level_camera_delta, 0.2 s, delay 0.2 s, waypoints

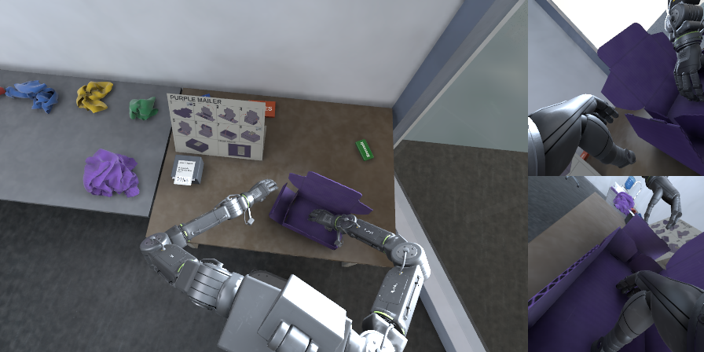R 236 1361 286, -3 100 2, -85 -3 53, 81, tips 13 -10 102, 18 89 104, 3 89 105, -11 90 102, -24 88 86. L 14 1238 391, 38 88 30, -70 48 -53, 57, tips 13 -6 105, 18 -76 106, 3 -75 105, -10 -77 102, -23 -78 90. Base. Camera 1374, -1 94 35, 100 1 0

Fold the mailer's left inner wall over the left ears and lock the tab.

R501508499498500498490t503503501i500500500m499493502r500500500l501500500 L495539505507477491497t500494500i500503500m500501500r500500500 B500500500
